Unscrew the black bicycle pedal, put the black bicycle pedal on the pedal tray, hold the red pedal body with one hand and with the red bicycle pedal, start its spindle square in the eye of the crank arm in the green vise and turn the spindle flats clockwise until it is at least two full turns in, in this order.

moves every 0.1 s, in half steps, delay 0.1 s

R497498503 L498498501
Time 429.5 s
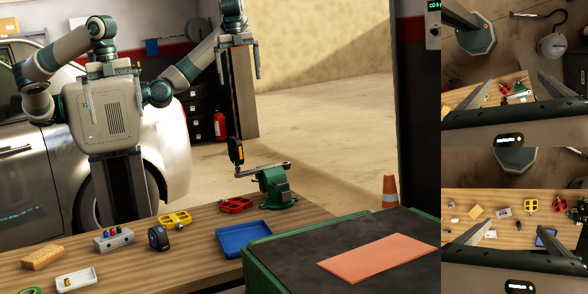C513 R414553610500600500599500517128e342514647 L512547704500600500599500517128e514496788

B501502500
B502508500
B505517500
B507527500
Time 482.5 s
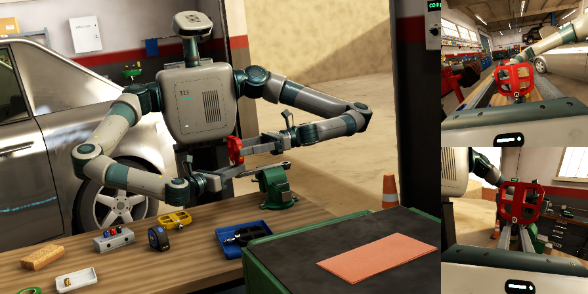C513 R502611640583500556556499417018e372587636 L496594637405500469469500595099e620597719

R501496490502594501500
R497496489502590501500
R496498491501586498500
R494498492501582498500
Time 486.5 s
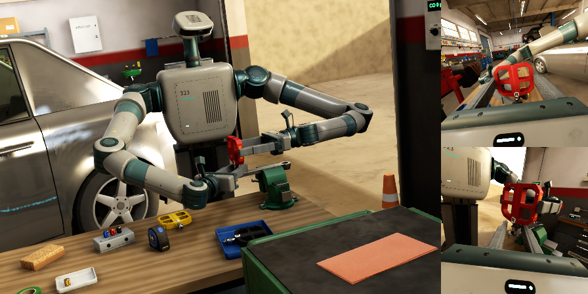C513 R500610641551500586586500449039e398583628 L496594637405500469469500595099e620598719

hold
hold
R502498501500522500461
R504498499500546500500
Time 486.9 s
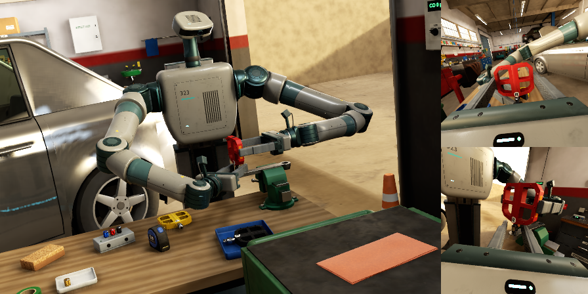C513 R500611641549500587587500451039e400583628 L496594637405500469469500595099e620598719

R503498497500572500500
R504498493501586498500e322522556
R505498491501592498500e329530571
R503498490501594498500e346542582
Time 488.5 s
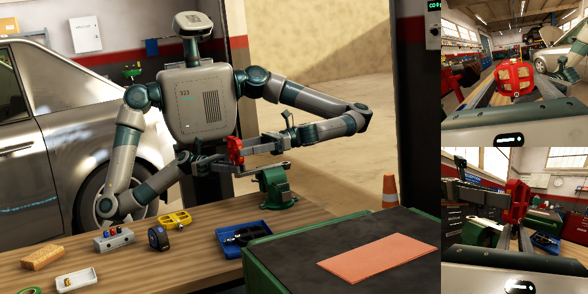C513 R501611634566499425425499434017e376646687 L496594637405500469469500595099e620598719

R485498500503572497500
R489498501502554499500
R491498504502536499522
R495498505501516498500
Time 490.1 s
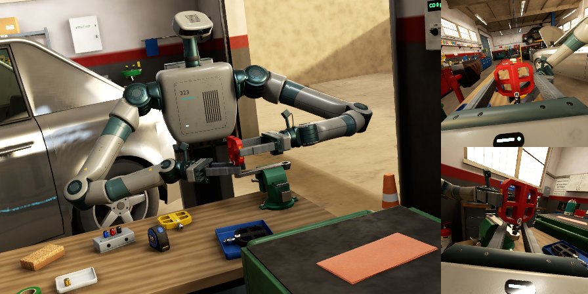C513 R503611637597499475475500403039e353617665 L496594637405500469469500595099e620598719

R496494507500424500500
R495498509499420502500e530366392
R493498510499416502500e562388397
R492502512499412504500e594412402
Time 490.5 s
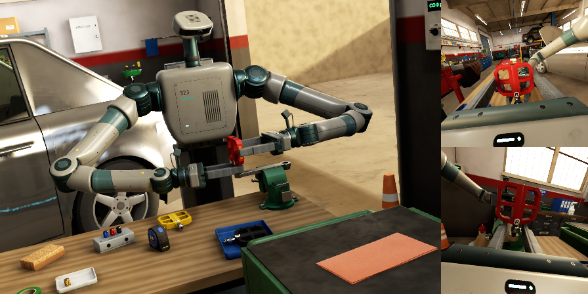C513 R502610638599498512512500401039e353600652 L496594637405500469469500595099e620598719

R490502514499410504500e621434407
R490500514499410504500e646450414
R490500514498410501500e671464423
R490500512498414501500
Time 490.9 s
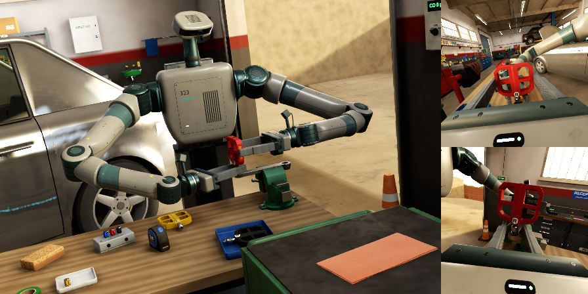C513 R501610640578499563563500422039e375586635 L496594637405500469469500595099e620598719

R491502510498426501500
R492500508498442501500
R494500507
hold
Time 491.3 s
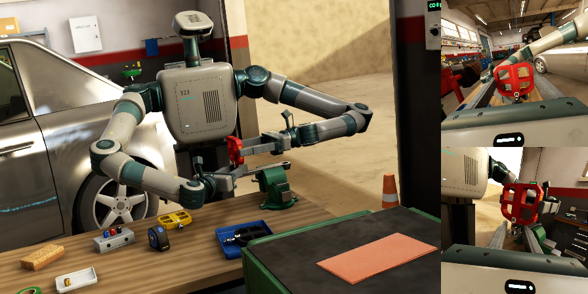C513 R500610641551500586586499449039e398584629 L496594637405500469469500595099e620597719

R497500503500494500500
hold
hold
hold
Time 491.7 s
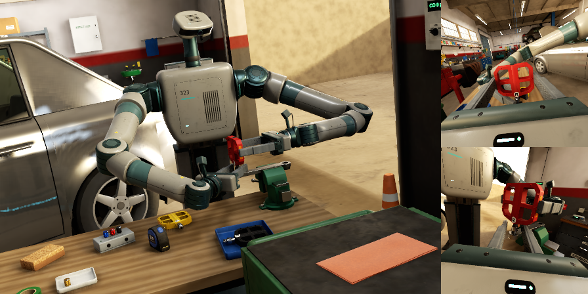C513 R500611641549500587587500451039e400584629 L496594637405500469469500595099e620597719

R502498501500522500461
R504498499500546500500
R505498497500572500500e340512536
R506498493500586500500
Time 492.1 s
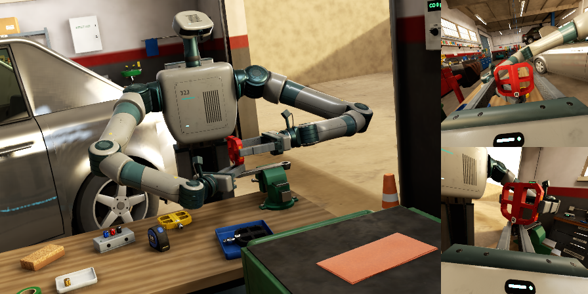C513 R501611641565500576576500435017e387585631 L496594637405500469469500595099e620597719

R505498491500594500500
R503498490500594500500
R501498490500594500500
R499498489502590501500
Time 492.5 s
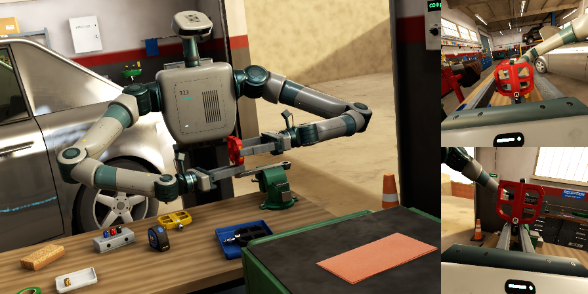C513 R502611639595500531531499405017e360592644 L496594637405500469469500595099e620598719

R496498491502586501500
R496498493502582501500 L497498503
R496498493502582501500
R494498492502584499500
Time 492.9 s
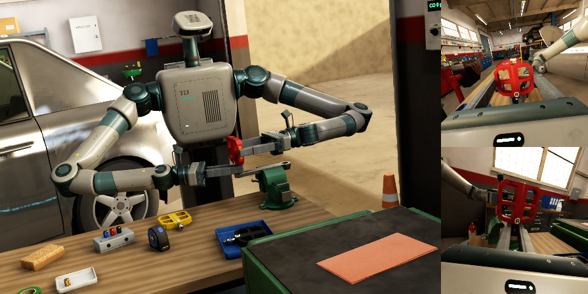C513 R503611637599500488488499401017e352605657 L496595637405500469469500595099e620598719

R491498493501586498500
R491498493501590498500e630680628
R490498493501592498500e671674637
R487498494501594496500
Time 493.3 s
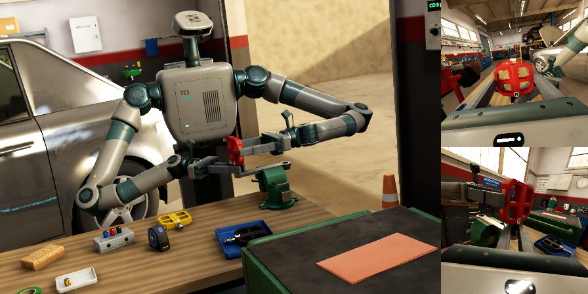C513 R502611635581500441441499419017e363632675 L496595637405500469469500595099e620598719

R487498496503588497500
R486498498503580497500
R487498501502566499500
R489498503502548499500
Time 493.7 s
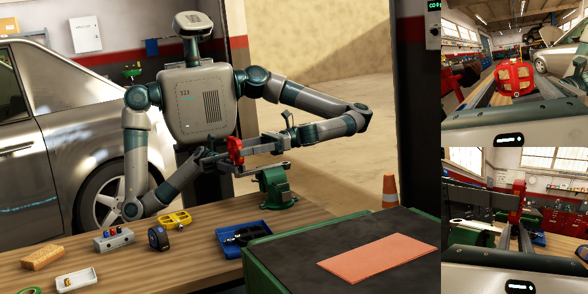C513 R500611633538499408408500462017e403657704 L496595637405500469469500595099e620598718

R493498504502528499522
R495498505502508499500
R498498506501486498500
R501496502500464500500
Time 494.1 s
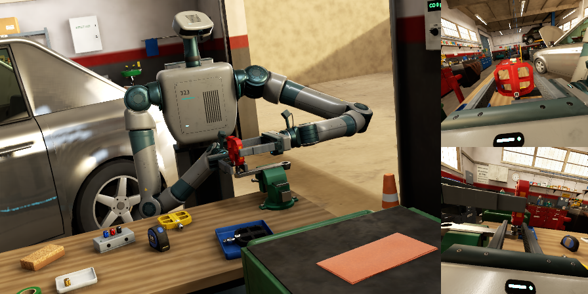C513 R499611634528500404404500472039e411659709 L496595637405500469469500595099e620598718

R505496504500444500500
R507496506500428500500 L495498503
R508496508500416500500
R507496512500412500500
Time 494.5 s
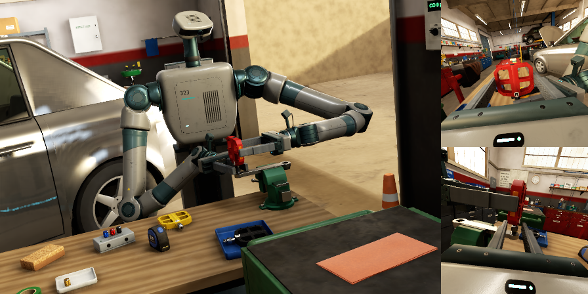C513 R500611634555500417417500445039e394655698 L496595637405500469469500595099e620598719

R504498514500410500500
R503500513500410500500
R501500513500410500500
R497498512500414500500
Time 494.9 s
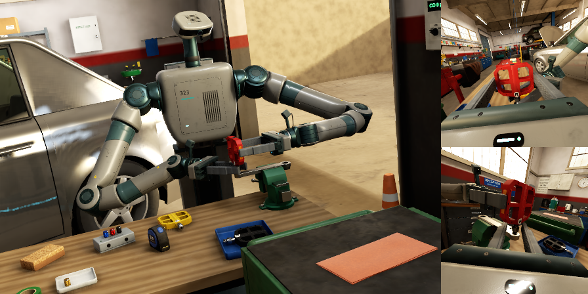C513 R502611636588499453453500412039e363634676 L496595637405500469469500595099e620598719

R495496511500418500500
R495496511500420500500
R495496511499418502500
R493498510499416502500
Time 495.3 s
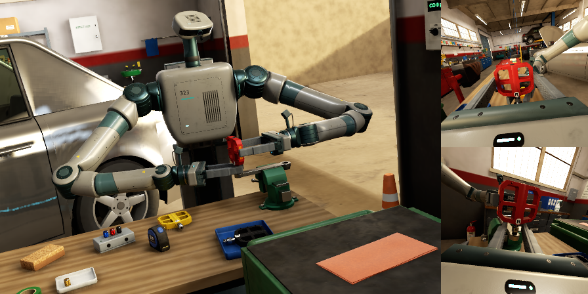C513 R503610638600498503503500400039e352602654 L496595637405500469469500595099e620598719

R493498510499412502500
R490500512499410504500
R490500512499408504500e644442409
R490502512499408504500e666454420
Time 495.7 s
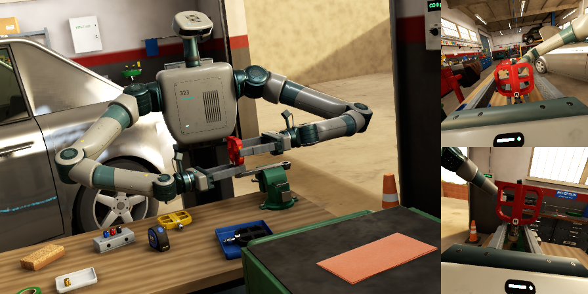C513 R502610639590498544544499410039e362590642 L496595637405500469469500595099e620598719

R490502512498410501500e685468431
R490502512498422501500
R491502510498436501500
R492500506499460502500
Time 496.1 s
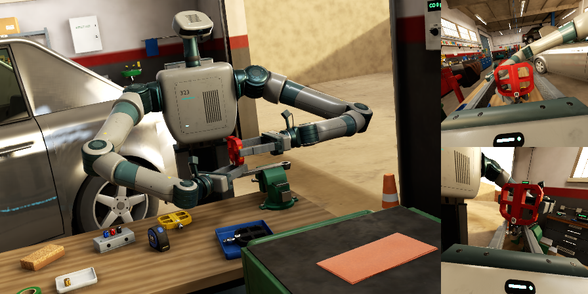C513 R500610640560499580580499440039e388584630 L496595637405500469469500595099e620598719

R495500505
hold
hold
R499500504498498499500
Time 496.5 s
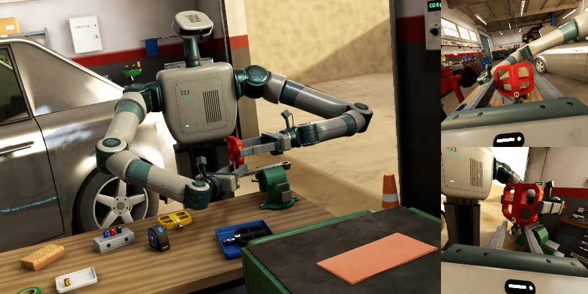C513 R500611641549499587587500451039e400583628 L496595637405500469469500595099e620597719

hold
hold
R498498501
R498498501500512500461
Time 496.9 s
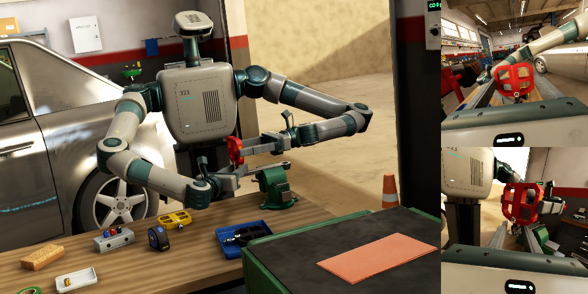C513 R500611641549500587587500451039e400583628 L496595637405500469469500595099e620597719

R501498498500534500500
R503498497500560500500e366510527
R505498495500580500500
R504498493501590498500
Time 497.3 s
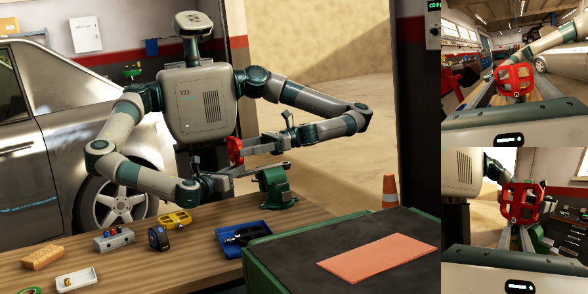C513 R501611641566500576576500434017e390584630 L496595637405500469469500595099e620597719

R505498491501594498500e337538577
R503498490501592498500e360550585
R501498490502590501500
R499496489502586501500
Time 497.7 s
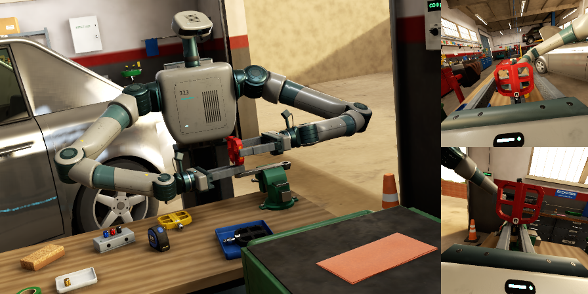C513 R502611639595499531531499405017e362589642 L496595637405500469469500595099e620598719

R496498491502580501500
R496498493502574501500
R495498495502574501500 L497498503
R493498494501578498500
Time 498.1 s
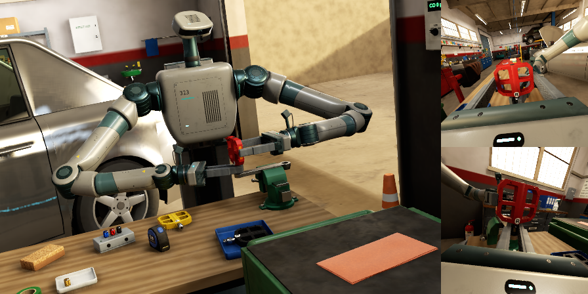C513 R502611637599500484484499401017e352607658 L496595637405500469469500595099e620598719

R493498494501584498500
R491498493501588498500e636672629
R490498493501592498500
R489498495501592498500
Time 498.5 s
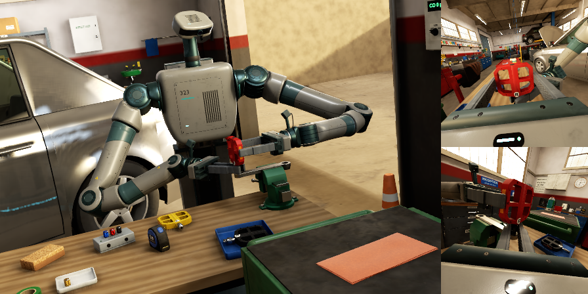C513 R502611635580500440440499420017e364636679 L496595637405500469469500595099e620598719

R487498496503588497500
R486498498503580497500
R487498501502564499500
R489498501502546499522
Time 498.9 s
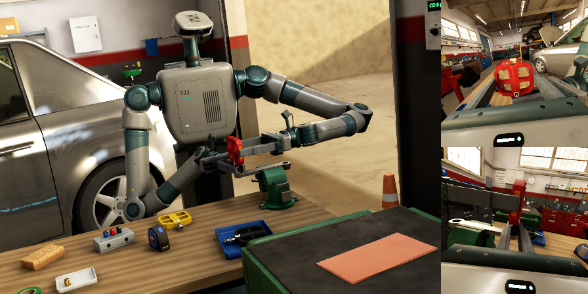C513 R500611633541499409409500459017e397656702 L496595637405500469469500595099e620598719

R493498504
R495498505502506499500
R499496504501484498500
R503496503500462500500
